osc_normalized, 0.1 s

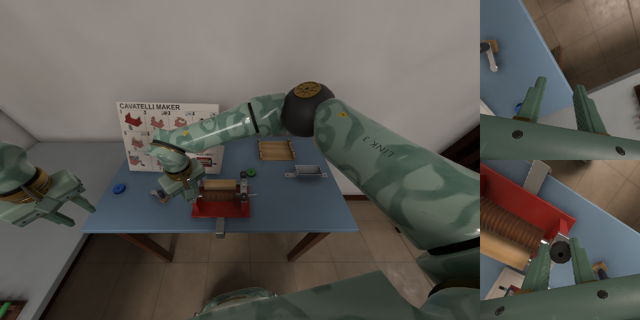R 427 87 138, 0 -1 -100, -54 84 -1, 25. L 386 352 197, 0 -1 -100, -62 79 -1, 36. Base. Camera 144 -15 591, 66 -13 -74, -19 -98 0

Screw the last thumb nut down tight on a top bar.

[-0.001, -0.001, -0.011, -0.002, -0.006, 0.082, 0.99, 0.000, 0.000, 0.000, 0.000, 0.000, 0.000, 0.35, 0.000, 0.000, 0.000]
